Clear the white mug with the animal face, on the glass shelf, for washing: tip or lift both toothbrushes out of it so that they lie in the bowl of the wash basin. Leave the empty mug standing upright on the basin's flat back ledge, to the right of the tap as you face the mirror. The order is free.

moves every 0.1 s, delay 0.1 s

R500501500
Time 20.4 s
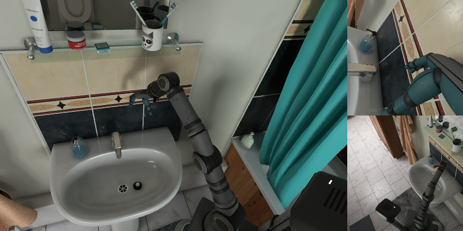C546 R486672420500600500411500545081t513490603i518589604m503590605e553670363

R501499503500502503500
R503496507500504508500
R504492510499507513500
R505490511499509518500
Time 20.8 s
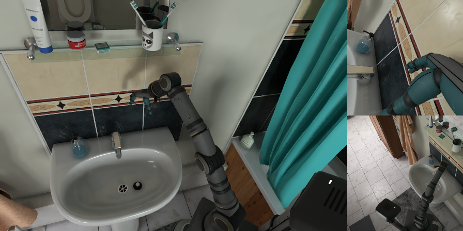C546 R487670422492600500413493549081t513490603i518589604m503590605e556667360

R505489510499510520500
R505488509499511521500
R504488507499511521500
R503489506499511522500
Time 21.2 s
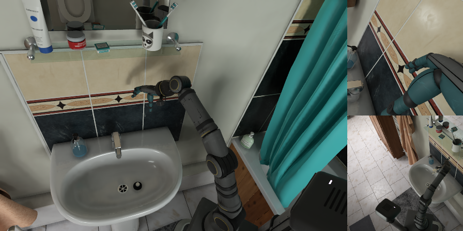C546 R487667425471596500422477558081t513490603i518589604m503590605e563661354

R502489504499511522500
R502490503499511521500
R501489502499511521500
R501490501499511521500
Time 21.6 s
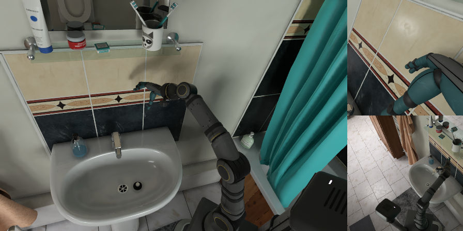C546 R487661426445584504441458569081t513490603i518589604m503590605e572656346

R502490500499512520500
R502490499499513520500
R502490499499513520500
R502490498498513519500
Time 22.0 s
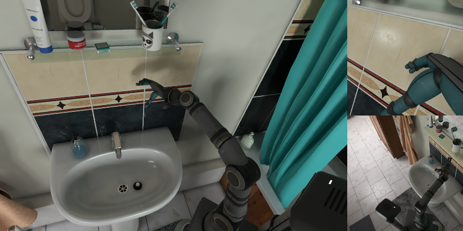C546 R487657426428568513464447577081t513490603i518589604m503590605e577654340

R503491498498514519500
R504490498498515519500
R505490498498516518500
R506491497498516517500e512499492
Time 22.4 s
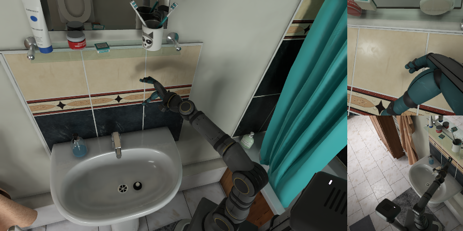C546 R488652426417550525491444582081t513490603i518589604m503590605e581654335

R507491497498516517500e512500495
R508492496497516517500
R509492496497517516500
R510491495497518516500
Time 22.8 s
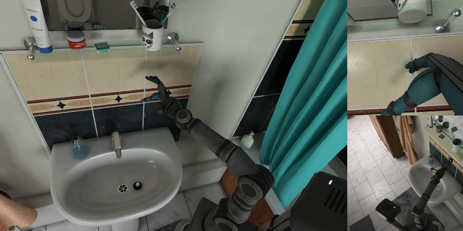C546 R491648425415534540518448583081t513490603i518589604m503590605e585654333

R511490494497518516500
R511490493497518516500
R511490492497518515500
R511490491496518515500
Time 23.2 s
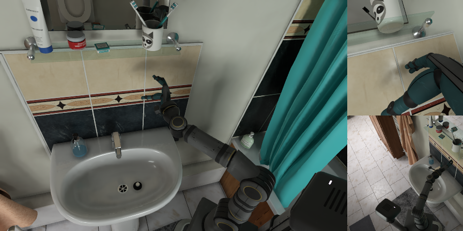C546 R495644423420520557545457578081t513490603i518589604m503590605e586654332

R511489490496518515500
R511489489495518515500
R511489488495518515500
R511490486495517516500
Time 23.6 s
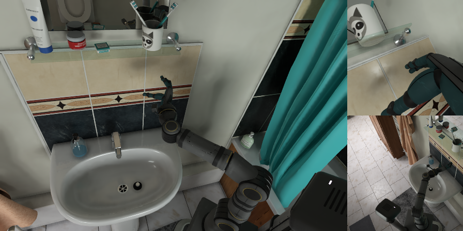C546 R500639420431510572567472568081t513490603i518589604m503590605e584654332

R510491485495517516500
R510491485494517516500
R508492485494516515500
R507493486494514513500
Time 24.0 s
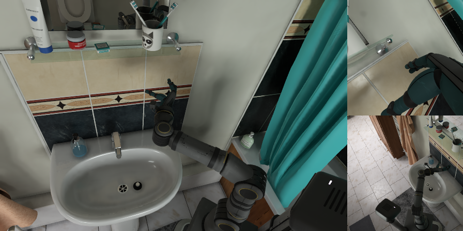C546 R504636415446504584583491555081t513490603i518589604m503590605e579654333

R505496489496510509500
hold
R501500498499502502500
hold
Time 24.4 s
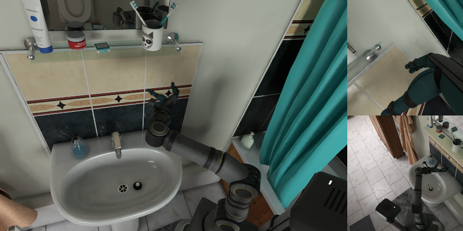C546 R505634412453503588588500547081t513490603i518589604m503590605e576654334

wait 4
R500502501
hold
hold
R500501501
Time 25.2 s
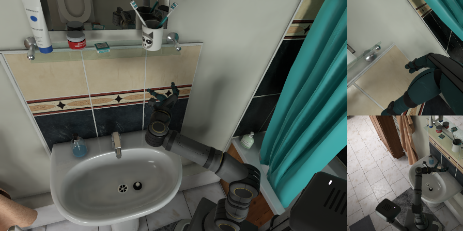C546 R506634413453503588588500547081t513490603i518589604m503590605e576654334

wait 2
R500500501
R500497501e500496500
R500491501e500489500
R500484500e500481500
R499477500e500476500
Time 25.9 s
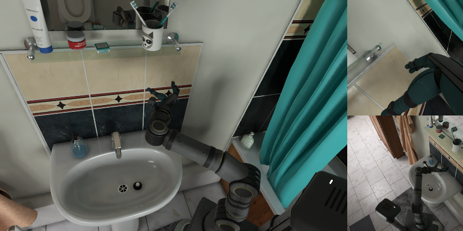C546 R506632413453503588588500547081t513490603i518589604m503590605e576651334

R499470500e499474500
R500469501e499474500
R500472501e500474500
R500473500e500474500
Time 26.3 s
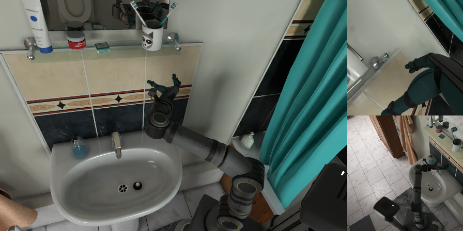C546 R505622413453504588588500547081t513490603i518589604m503590605e576642334

R500474500e500474500
R500476500e500474500
R500477501e501474500
R500475501e500474500
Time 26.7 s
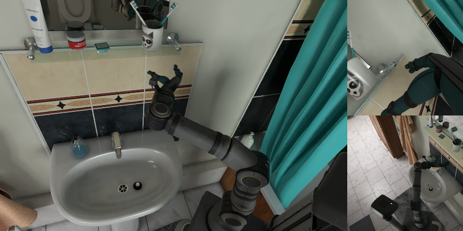C546 R505613413453504588588500547081t513490603i518589604m503590605e576633334

R500474500e500474500
R500475500e500474500
R500476500e500474500
R500477501e500474500
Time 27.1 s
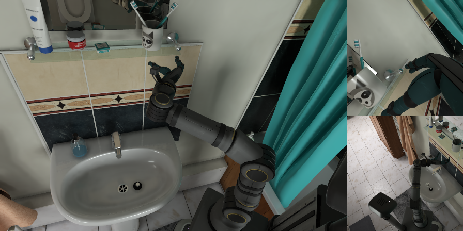C546 R505604413453503588588500547081t513490603i518589604m503590605e576624334

R500479501e501474500
R500485501e502477499
R500492500
hold
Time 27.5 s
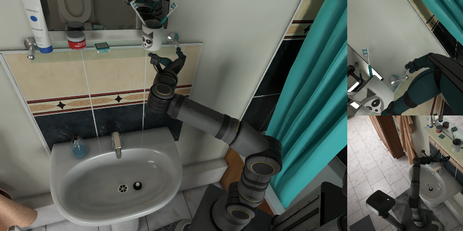C546 R506597413453503588588500547081t513490603i518589604m503590605e576616334

hold
hold
hold
R497502510499500499500
R494503521497500498500
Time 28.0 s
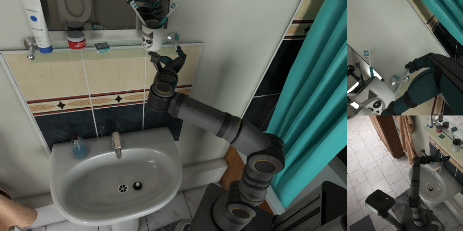C546 R505596413453503588588500547081t513490603i518589604m503590605e576616334

R490505534496500498500
R487505541496500498500
R484505545496500498500
R483504545497500498500
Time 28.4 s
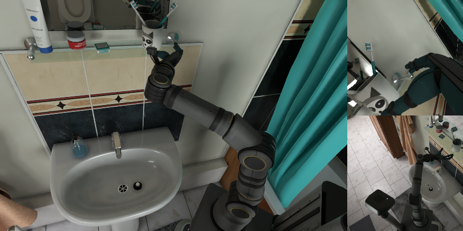C546 R502598424453509588588500547081t513490603i518589604m503590605e567618339

R483503541
R485502536499499499500
R487502529
R489501524
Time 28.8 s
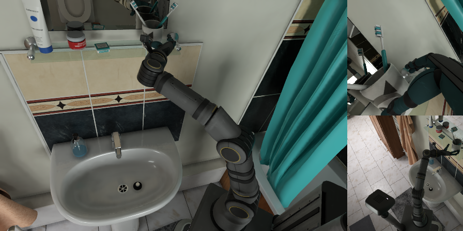C546 R496598438453512588588500547081t513490603i518589604m503590605e556623347

R491501517500500500500
R494501512
R496501507
hold
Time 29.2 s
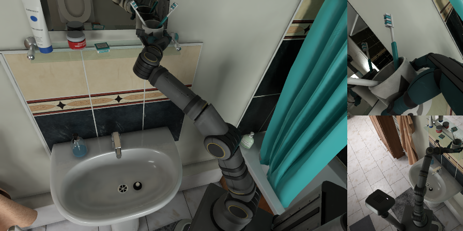C546 R493599443453512588588500547081t513490603i518589604m503590605e552627351

hold
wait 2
Rt500505501i500495501m500495500
hold
Rt500504501i500495501m500495500
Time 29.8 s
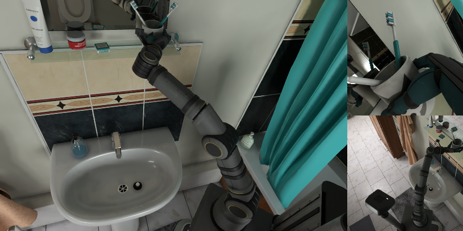C546 R493599444453512588588500547081t513490604i518588605m503589605e551627351

Rt500506500i500495500m500495500
Rt500506500i500495500m500495500
Ri500496500m500495500
Rt500499500i500496500m500495500
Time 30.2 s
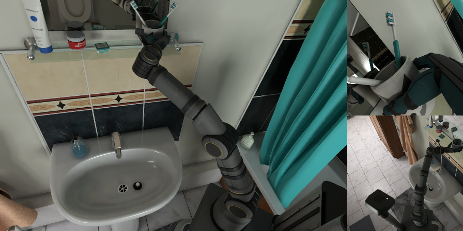C546 R492599444453512588588500547070t513498604i518580605m503581605e551627351

Rt500499500i500501500m500495500
Rt500502500i500499500m499500500
Rt500515501i500494501m500498500
Rt501527500i500485501m500494500
Rt501534497i499479500m501489499
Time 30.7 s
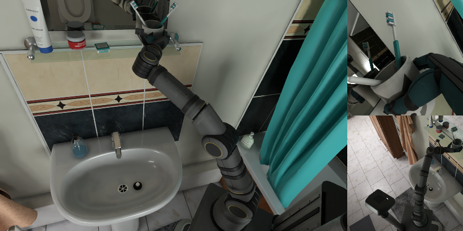C546 R492599444453512588588500547065t513501605i518579606m503579605e551627351

R501499500
R501497500i499479499m500488499
R501494499
R501490498
R501491498
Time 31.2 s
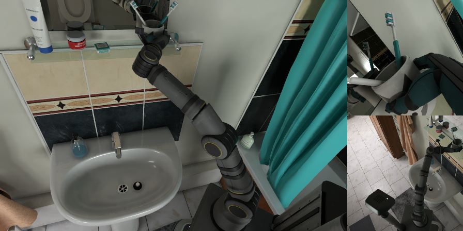C546 R493597444453512588588500547064t511502605i517578605m503579605e551628351

R501494498
R501497499
Rt504531496
hold
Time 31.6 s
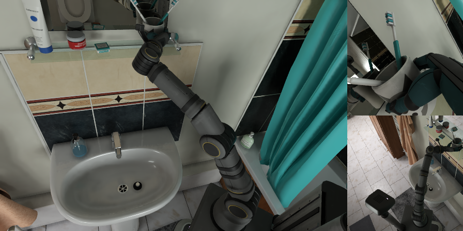C546 R493595443453512588588500547064t511502605i517578605m503579605e550629352

hold
R504500488
R508499474
R513498455
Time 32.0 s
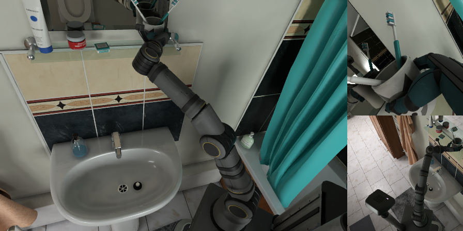C546 R493595443453512588588500547064t512502604i517578605m503579605e551628351

R516500443
R516505437
R515511435499500499500
R510520437499499497500
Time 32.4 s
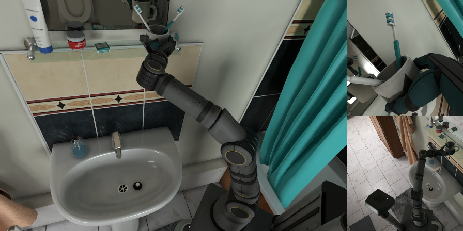C546 R499595422453512588588500547064t512502604i517578605m503579605e567618338

R506529439498499496500
R501539444498499496500
R497545449497499495500
R494551455497499495500
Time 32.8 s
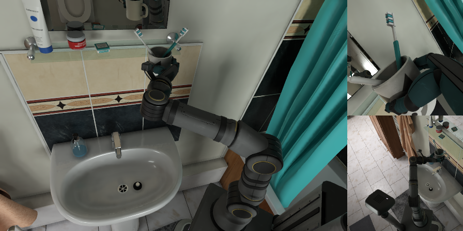C546 R501606401452515587587497549064t512502604i517578605m503579605e577616332

R491555460497498494500
R490558464497498493500
R488561468497498492500
R488562471496498492500
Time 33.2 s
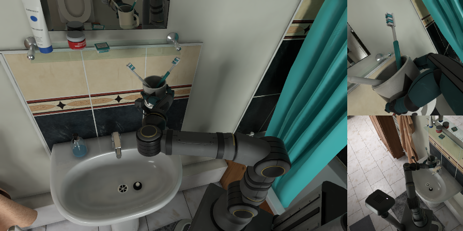C546 R499622389451519585586493551064t512502604i517578605m503579605e577616331

R487563474496498492500
R487563477496497492500
R487564479496497491500
R487565481496497490500
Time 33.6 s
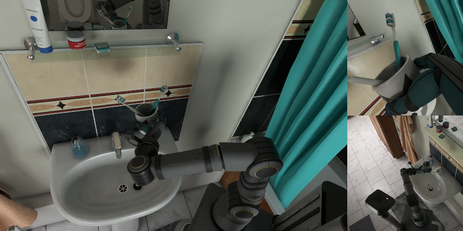C546 R494647378451528583583486554064t512502604i517578605m503578605e569617331

R486565483496497489500
R486565485496496489500
R487565486495496489500
R488566487495496488500
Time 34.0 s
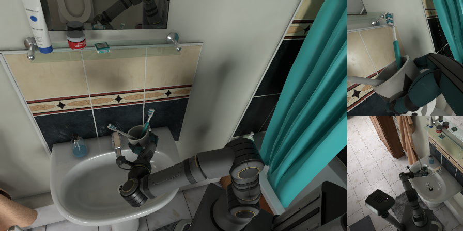C546 R490667372452536580579479557064t512501604i517578605m503578605e560620331

R488566489495496487500
R489567491494495486500
R489566492494495486500
R490566493494494485500
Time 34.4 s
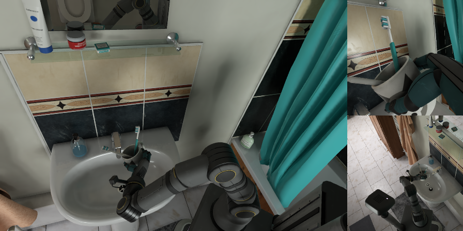C546 R485693368455549575571469563064t513501604i517578605m503578605e543629331

R491567495493494483500e468530497
R492567497493494482500
R493566498492493480500
R495564500492493480500
